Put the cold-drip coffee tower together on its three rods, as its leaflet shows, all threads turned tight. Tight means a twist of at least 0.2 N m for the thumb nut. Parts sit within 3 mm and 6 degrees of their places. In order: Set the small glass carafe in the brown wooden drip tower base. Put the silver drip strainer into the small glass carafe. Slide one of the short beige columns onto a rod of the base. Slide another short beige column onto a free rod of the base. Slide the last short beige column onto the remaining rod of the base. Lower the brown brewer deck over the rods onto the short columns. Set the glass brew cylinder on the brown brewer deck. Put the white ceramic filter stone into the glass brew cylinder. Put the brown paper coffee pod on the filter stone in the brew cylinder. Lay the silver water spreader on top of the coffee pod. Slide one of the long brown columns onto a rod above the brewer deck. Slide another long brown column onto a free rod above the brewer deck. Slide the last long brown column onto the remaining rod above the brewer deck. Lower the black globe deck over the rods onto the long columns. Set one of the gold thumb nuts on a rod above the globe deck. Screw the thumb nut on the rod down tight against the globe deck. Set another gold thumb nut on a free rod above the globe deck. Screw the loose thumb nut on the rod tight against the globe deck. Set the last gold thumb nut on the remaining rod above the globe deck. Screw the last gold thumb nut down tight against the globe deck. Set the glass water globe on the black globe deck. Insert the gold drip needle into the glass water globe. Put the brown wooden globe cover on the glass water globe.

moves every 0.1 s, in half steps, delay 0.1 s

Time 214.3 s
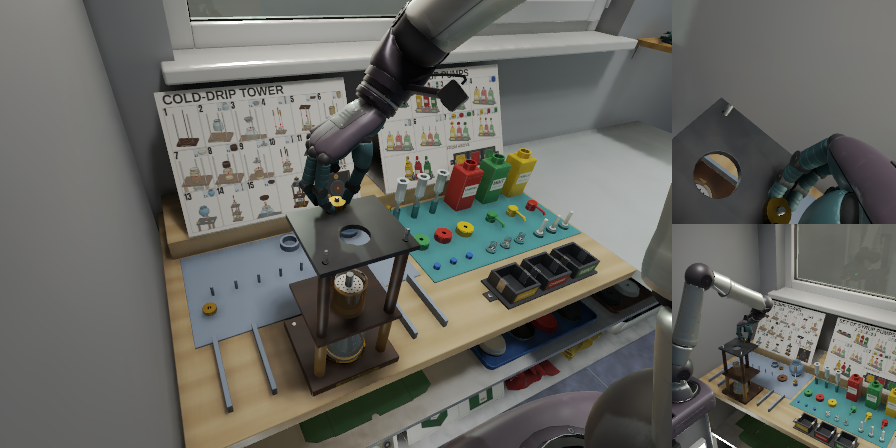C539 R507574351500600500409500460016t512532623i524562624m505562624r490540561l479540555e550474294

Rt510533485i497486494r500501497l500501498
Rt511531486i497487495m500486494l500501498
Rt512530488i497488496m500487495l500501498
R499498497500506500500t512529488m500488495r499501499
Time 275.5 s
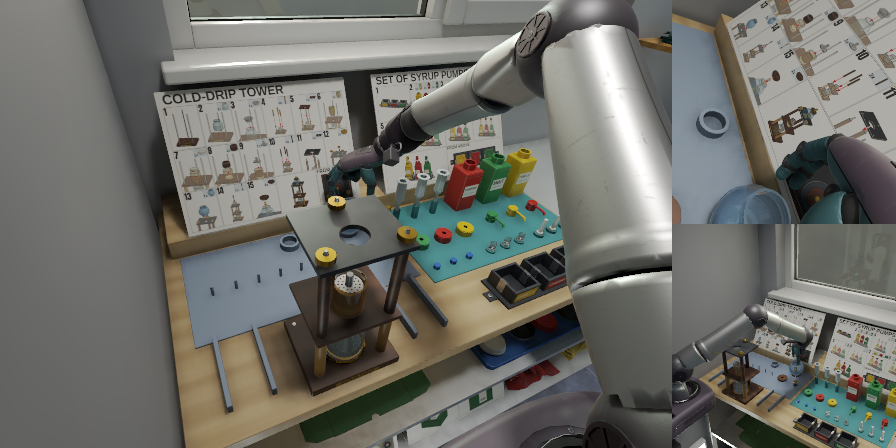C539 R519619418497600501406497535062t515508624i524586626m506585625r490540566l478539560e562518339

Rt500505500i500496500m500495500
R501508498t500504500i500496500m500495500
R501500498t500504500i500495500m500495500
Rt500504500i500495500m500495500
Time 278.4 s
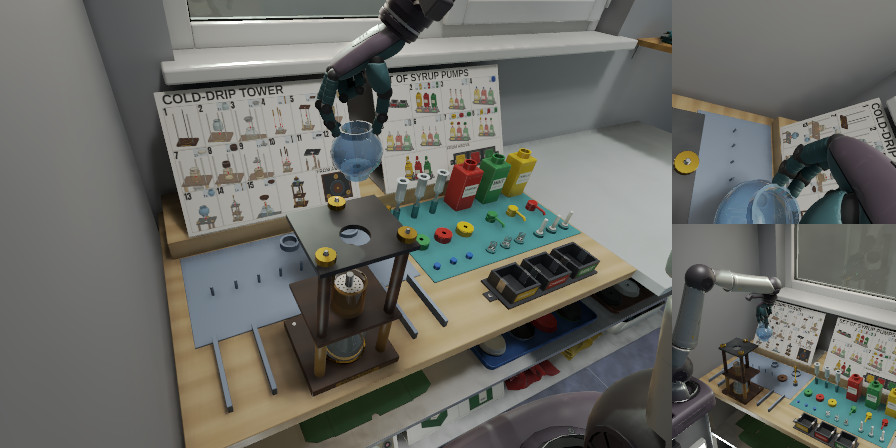C539 R513554371511599500401511508044t515516625i524576625m506575625r490543556l478541551e557472291

R487452376498480490500
R487468376497484492500
R488488383496486494500
R493516410
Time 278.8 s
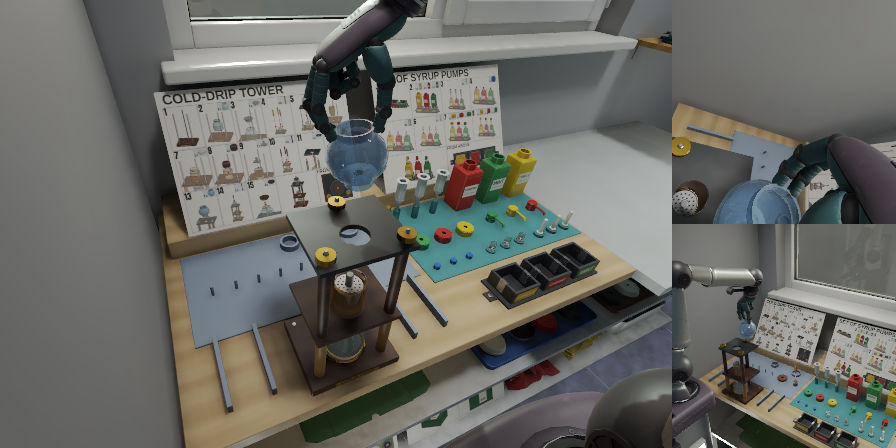C539 R511545349516599502401516495044t515516625i524576625m506575625r490543556l478541551e556468272

R497538438
R500546469
R500538487500500500500
R502522496
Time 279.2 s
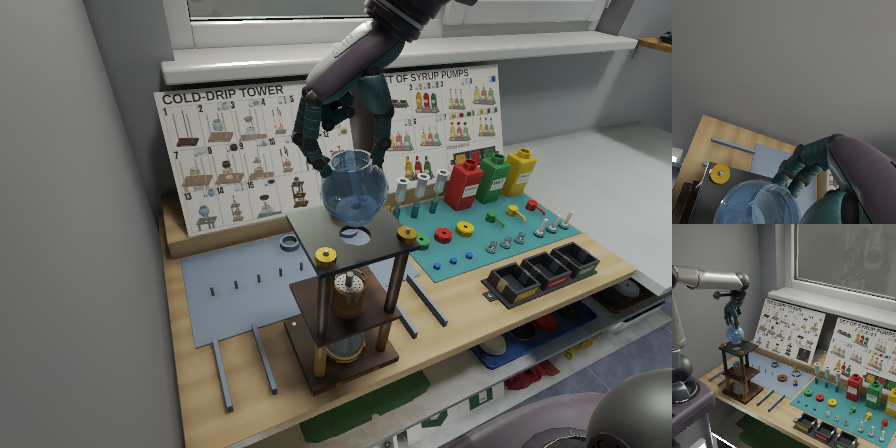C539 R509549337518598501402518492044t515516625i524576625m506575625r490543556l478541551e556467264

hold
hold
hold
hold
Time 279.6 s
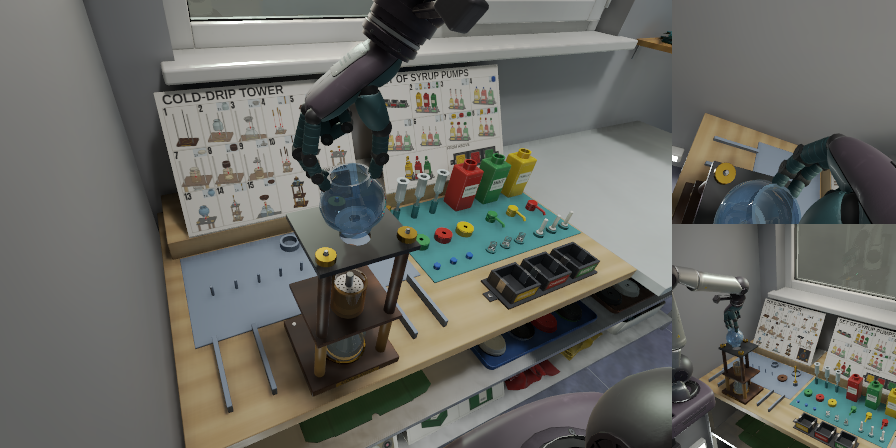C539 R509553336518598501402518492044t515516625i524576625m506575625r490543556l478541551e556467264

hold
R503500499
hold
hold
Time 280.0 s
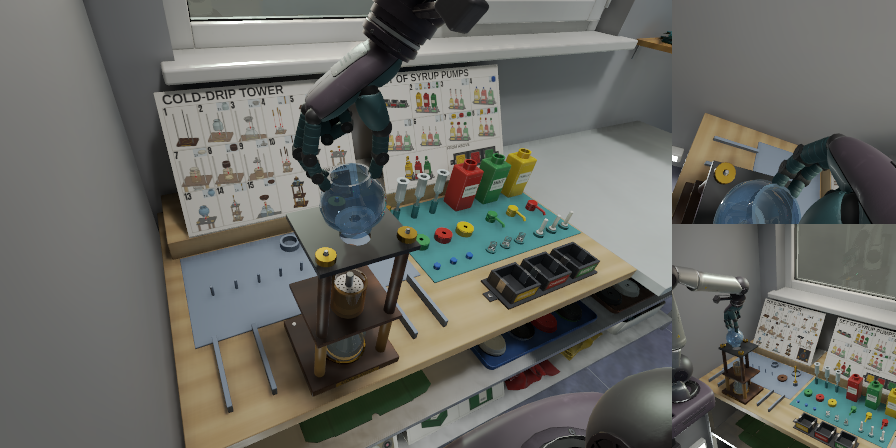C539 R509553336518598501402518492044t515516625i524576625m506575625r490543556l478541551e556467264

R503498499
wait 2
R502500501
R502504501
R502508501
R503510499
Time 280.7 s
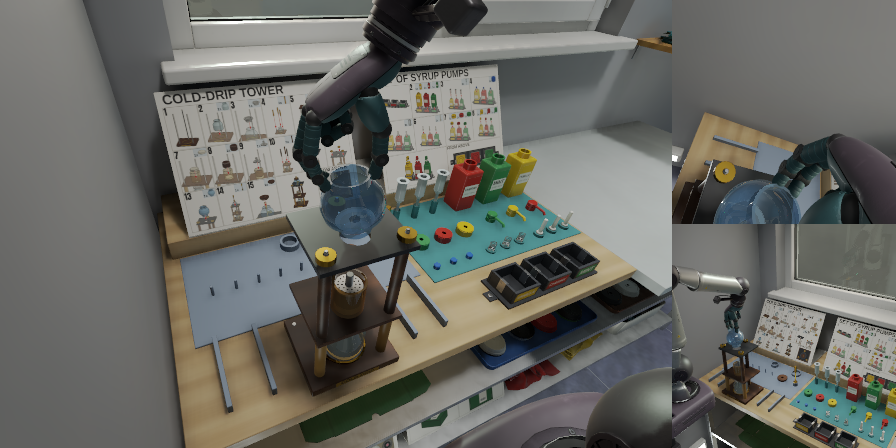C539 R509554336518598501402518492044t515516625i524576625m506575625r490543556l478541551e556467265

R503508499
R501506498
R499504497
R495502497
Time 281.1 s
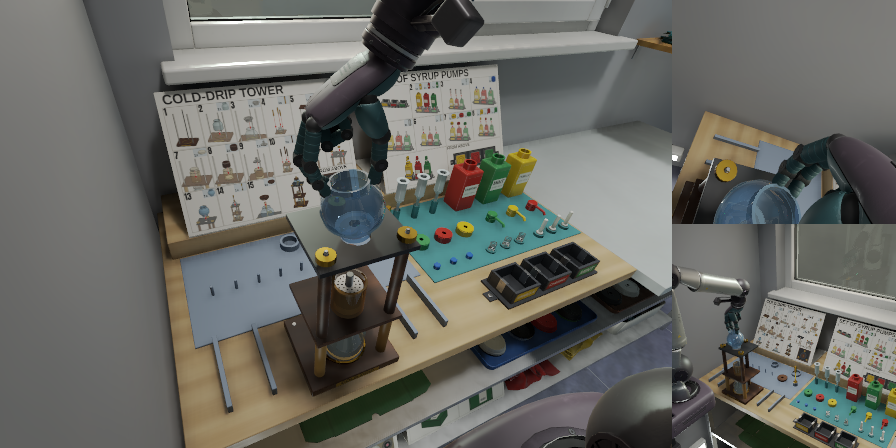C539 R509556336518598501402518492044t515516625i524576625m506575625r490543556l478541551e556467265

R496504498
R498506499499500502500
R505508498498500508500
R512508499500500513500
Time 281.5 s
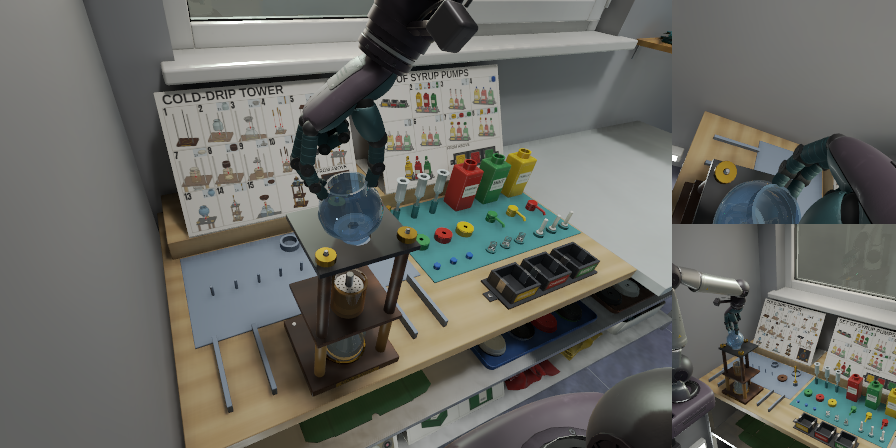C539 R508557336518598501402518492044t515516625i524576625m506575625r490543556l478541551e556467266

R518506500499500520500
R522506500498500521500
R522506500498500523500
R521506502498500521500
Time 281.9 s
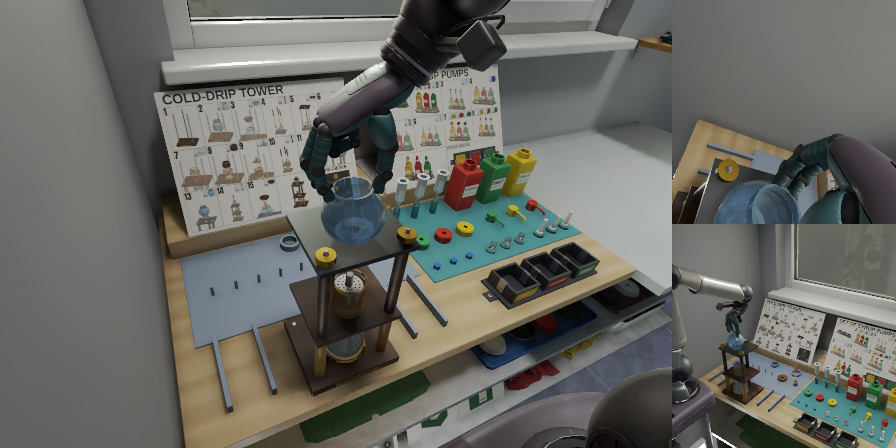C539 R511558336507600500401507492044t515516625i524576625m506575625r490543556l478541551e557467266

R516504499499500515500
R512502499499500511500
R507500499
hold
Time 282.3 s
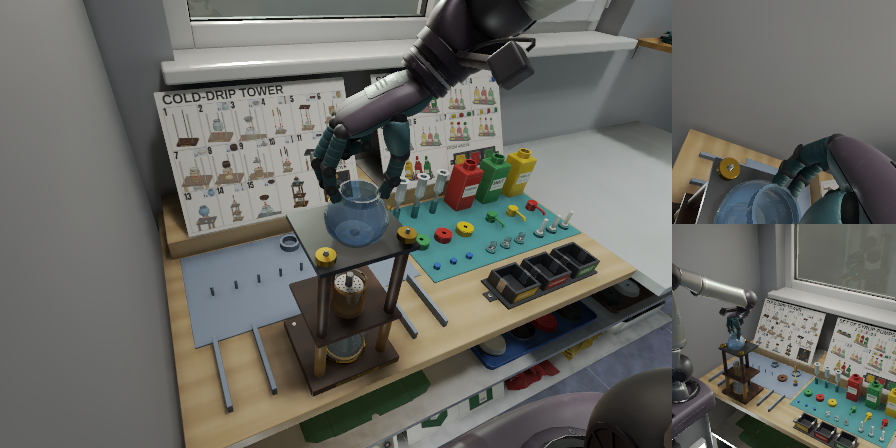C539 R513559336498600500400498492044t515516625i524576625m506575625r490543556l478541551e557467266

hold
hold
R503502499t501511498i499495499m500495499
Rt500499500i500499500m500499500
Rt500498500i500502500m500502500
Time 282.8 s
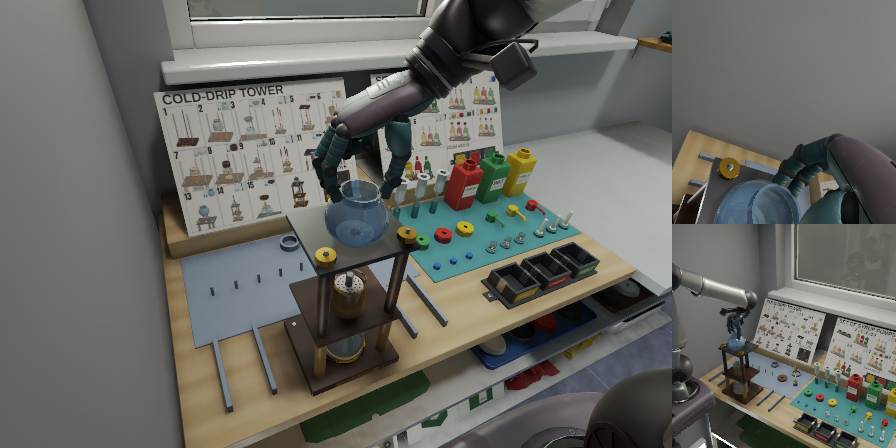C539 R513559336497600500400497492045t515516624i525576625m506576625r490543556l478541551e557467267

Rt500496500i500504500m500504500
Rt500494500i500508500m500508500r500499502l500499501
Ri499506500r500500504l500498505
R501498498t500498500r500499504
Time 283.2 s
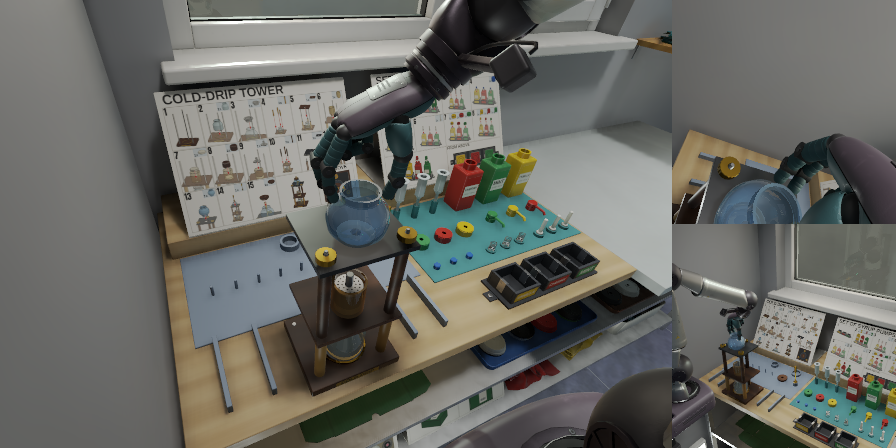C539 R513559336497600500400497492057t515510625i525582626m506582625r490543557l478541552e557467267

Rm500501500r500497504
R501494498r500497504l501500502
R501486498r500499505
R503478499l501500502
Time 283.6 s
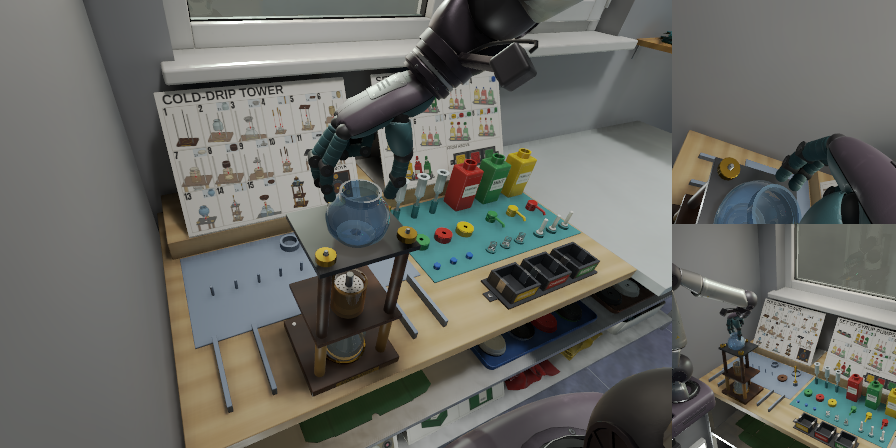C539 R513559336497600500400497492060t515509624i524584625m506584625r490540563l478539556e557467267

R503476499r500500502
R503480499r500500501l500500502
Rl500500502
hold
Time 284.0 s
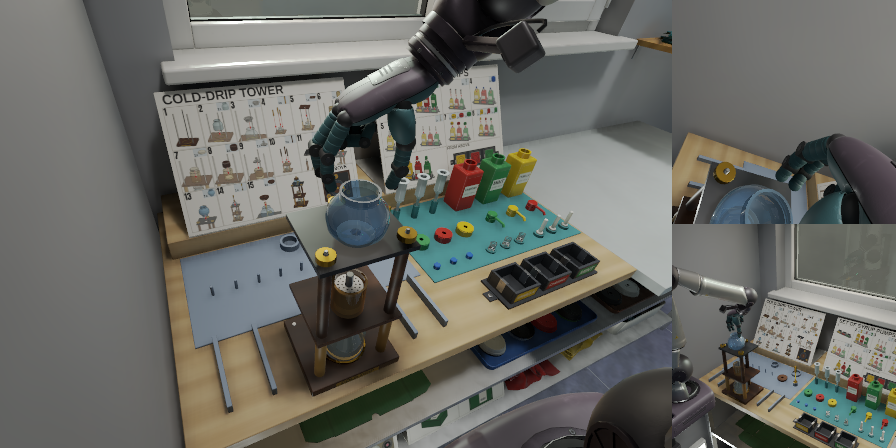C539 R513555336497600500400497492060t515510624i524584625m506584625r490540566l479539558e557467265

hold
R503480504t500506500i500494500m500494500
R507466512500502500500t500512500i500488500m500488500
R517466539t500512500i500488500m500488500
R528484567t500501500i500499500m500499500
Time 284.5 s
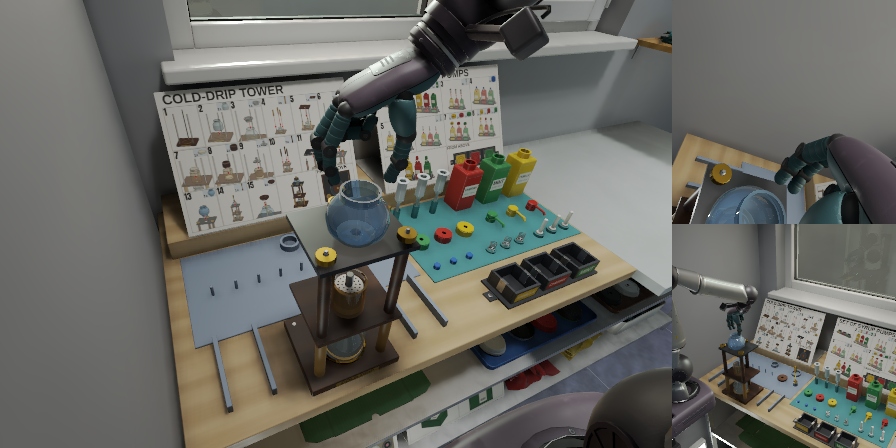C539 R514552337497600500400497492048t515515625i524578626m506578625r490540566l479539560e557467264

R536516591500502500500t500505499i500497499m500497499r500500499l500500499
R539542599500504500500t500503500i500496500m500497500r500500501l501500500
R538562596r500500501
R538572592502504501500t500503500i500499500m500498500r500501500
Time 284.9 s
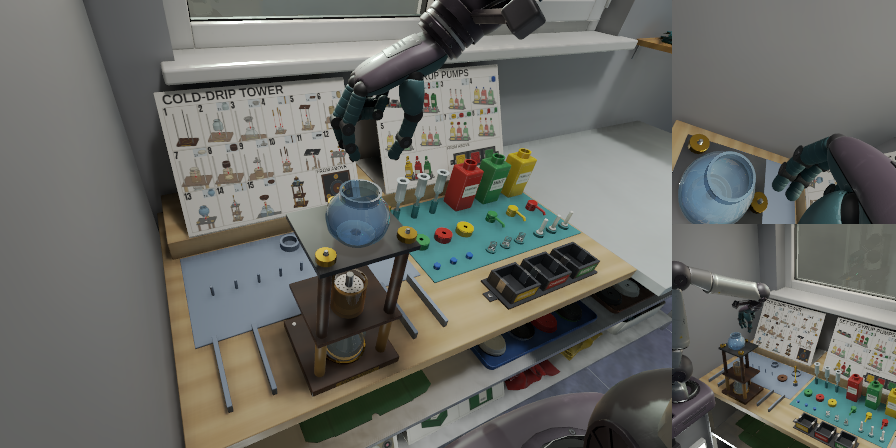C539 R519553351497600499400497494034t515522624i524571625m506572625r490540566l479539559e558468277

R535576588t501512498i499495499m500494499r500500497l500500498
R535578588502504501500t500501500i501500500m500499500r500500499l499500500
R534578585i500501500r500500501l500500501
R535580584500504500500
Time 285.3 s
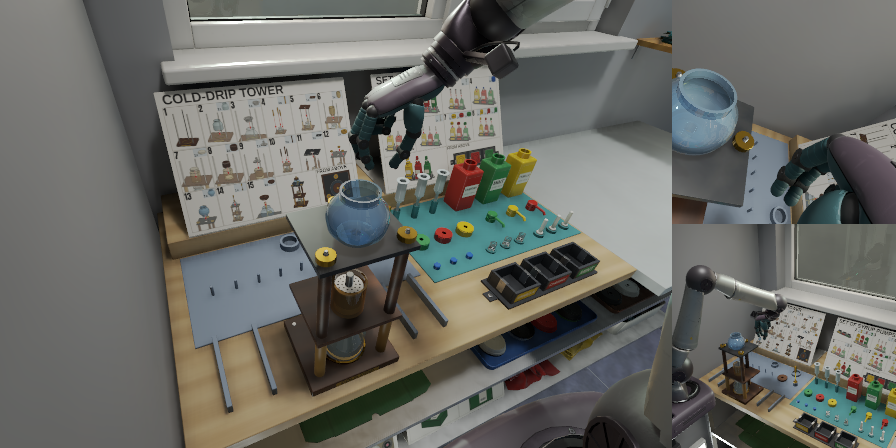C539 R525567368497600500400497495023t516530624i523567625m506567625r490540565l479539558e561474296

R533582583
R533582583501504498500
R531584582
R531584579503504499500e509574582
